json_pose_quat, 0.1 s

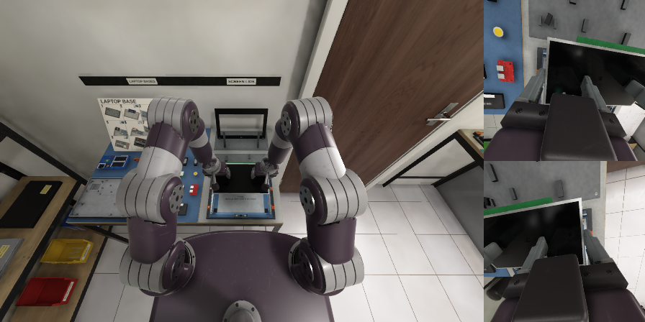R 446 -93 105, 24 11 -97, 2 -99 -11, 73. L 447 102 107, 23 -12 -97, -4 -99 11, 73. Base. Head 0 55. Camera 16 0 846, 57 0 -82, 0 -100 0
{"right": {"position": [0.446, -0.093, 0.105], "rotation": [0.056, -0.991, -0.006, -0.120], "gripper": 0.073}, "left": {"position": [0.447, 0.102, 0.107], "rotation": [0.058, 0.991, -0.012, 0.118], "gripper": 0.073}, "base": [0.000, 0.000, 0.000], "head": [-0.001, 0.959]}

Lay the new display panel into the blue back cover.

{"right": {"position": [0.416, -0.090, 0.097], "rotation": [0.060, -0.996, -0.006, -0.062], "gripper": 0.072}, "left": {"position": [0.417, 0.099, 0.099], "rotation": [0.063, 0.996, -0.010, 0.061], "gripper": 0.071}}
